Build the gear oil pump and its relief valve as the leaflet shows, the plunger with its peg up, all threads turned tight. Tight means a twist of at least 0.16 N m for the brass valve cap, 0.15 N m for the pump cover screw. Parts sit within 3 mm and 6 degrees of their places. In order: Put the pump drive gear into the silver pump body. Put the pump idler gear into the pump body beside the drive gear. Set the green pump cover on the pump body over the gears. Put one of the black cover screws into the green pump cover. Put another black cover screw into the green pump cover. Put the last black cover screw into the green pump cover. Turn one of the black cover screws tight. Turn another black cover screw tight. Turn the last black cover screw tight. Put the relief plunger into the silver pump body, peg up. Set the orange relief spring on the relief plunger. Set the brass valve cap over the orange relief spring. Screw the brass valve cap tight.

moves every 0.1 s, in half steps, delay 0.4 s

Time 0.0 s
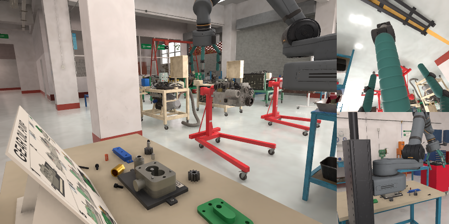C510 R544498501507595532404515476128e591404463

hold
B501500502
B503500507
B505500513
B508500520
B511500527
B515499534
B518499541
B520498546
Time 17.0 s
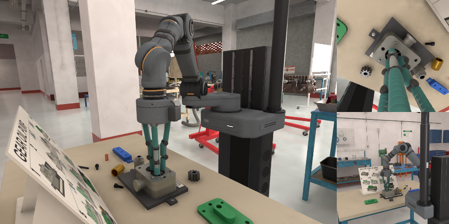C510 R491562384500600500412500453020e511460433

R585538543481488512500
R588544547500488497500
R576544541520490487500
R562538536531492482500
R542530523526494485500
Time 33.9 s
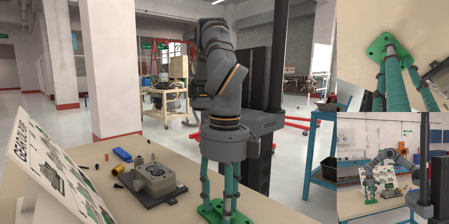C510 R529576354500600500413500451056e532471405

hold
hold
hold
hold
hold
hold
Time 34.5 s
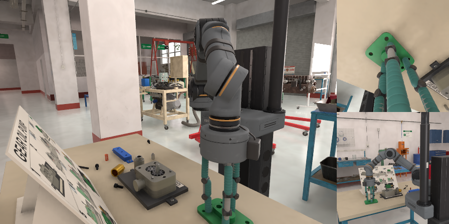C510 R529576354500600500413500451049e532471404

R500500500500500500490
hold
hold
hold
hold
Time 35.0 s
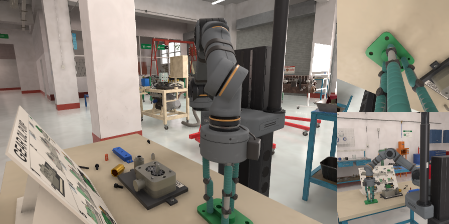C510 R529576354500600500413500451039e532471404

R500486500
R498470501499504498500
R492460506491520502500
R481456514485538504500
R474458519478552501500
R471466522474562499500
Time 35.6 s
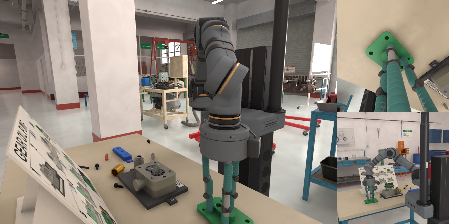C510 R529574354500600500413500451039e532471405

R469472526475566496500
R468474527477568492500
R468474527479570488500e484478562
R468474527482570486500
R466474528485570484500
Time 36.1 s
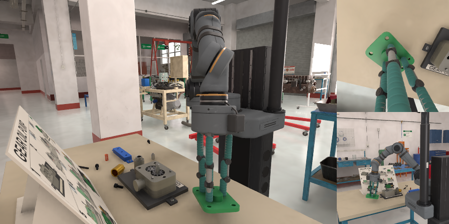C510 R523564358495598482400494494039e530460419

R468474527487570482500
R468476527490570483500
R467476530491570482500
R466476531493570480500
R467474530496570481500
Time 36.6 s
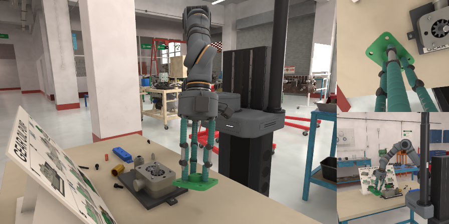C510 R514557366490595470418510556039e526454435

R467474530497570480500
R469474528499570478500
R467476530502570479500
R467476530504570479500
R470476530508568481500
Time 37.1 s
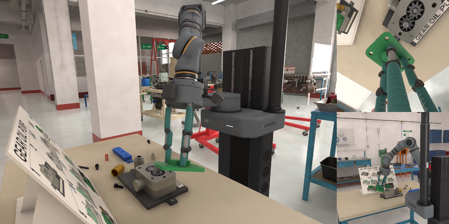C510 R506551373488595470466524591039e524450444

R472478529513568480500
R472484529517568480500
R472496529520564483500
R475520524518554487500
R483540518514540492500
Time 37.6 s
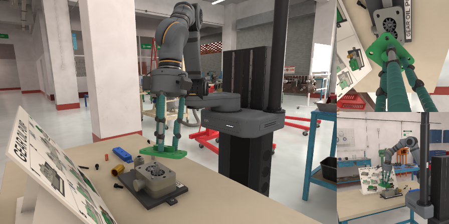C510 R496544382491598483541519589039e521449447

R492544509508522497500
R498534504
R501516502
R501504502
hold
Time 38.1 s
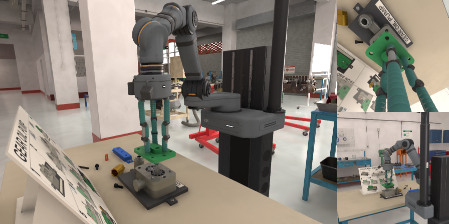C510 R490549388501600500580499559039e514453438

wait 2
R500502500
R500504500497502500500
R500508500
R501508502
R500510500
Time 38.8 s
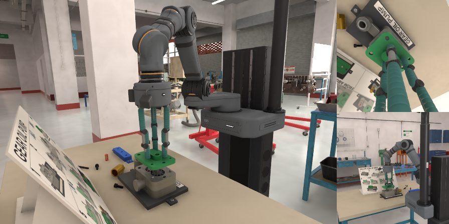C510 R490552388500600500581499559039e513454436

R500508500
R500508500
R500510500
R500510500
R500510500
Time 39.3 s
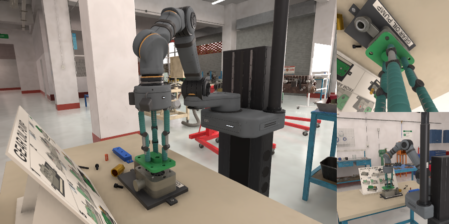C510 R490555388501600499581500558039e513454436

R500510500e494508502
R500510500
R500508500
R500508500
R500508500
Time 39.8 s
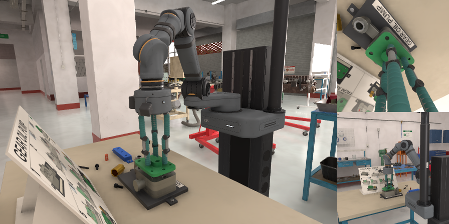C510 R490557388501600499582500558039e512455435

R500508500
hold
R502502499
hold
hold
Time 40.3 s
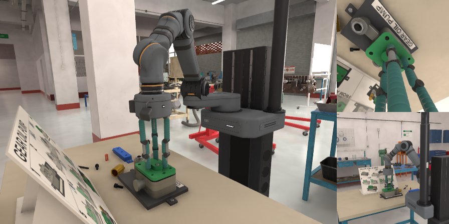C510 R490560388501600499582500558039e511456435

R500502500500500500510
hold
hold
R500500500
hold
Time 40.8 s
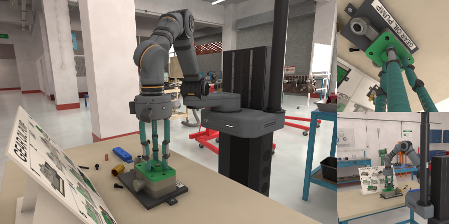C510 R490561388500600499581500558040e511457435

hold
R500488500
R498472501
R490454507496494501500
R478448514488484501500
R454466532476468505500
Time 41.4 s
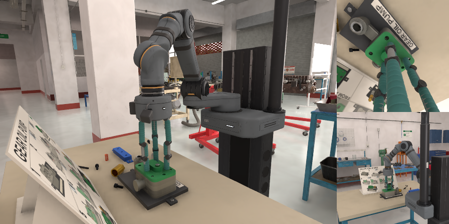C510 R490561388501600499581500558049e511457435

R432494549468454507490
R417512560465446507500
R411520562466442505500
R414524562470442503500
R414522562471442502500
